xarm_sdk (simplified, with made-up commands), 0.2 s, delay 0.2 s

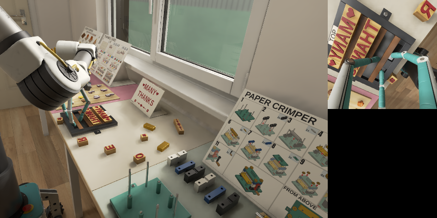R 334 -25 20, 0 0 -100, -100 0 0, 43, tips 0 -14 200, 31 16 198, -31 16 198. Base. Camera 140 -860 495, 56 70 -44, 80 -59 9
arm.set_servo_cartesian([334.3, -25.1, 20.4, -179.7, -0.1, -89.8])
arm.set_gripper_position(209)
arm.move_thumb(0.0, -14.1, 199.8)
arm.move_index(30.7, 16.4, 198.1)
arm.move_middle(-30.8, 16.1, 198.0)
base.move(0.0, 0.0, 0.0)

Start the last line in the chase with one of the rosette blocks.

arm.set_servo_cartesian([334.1, -24.9, 26.7, -179.7, -0.1, -89.8])
arm.set_gripper_position(184)
arm.move_thumb(0.0, -13.5, 199.8)
arm.move_index(26.7, 15.4, 199.1)
arm.move_middle(-27.3, 15.5, 199.2)
base.move(0.1, -0.1, 0.0)
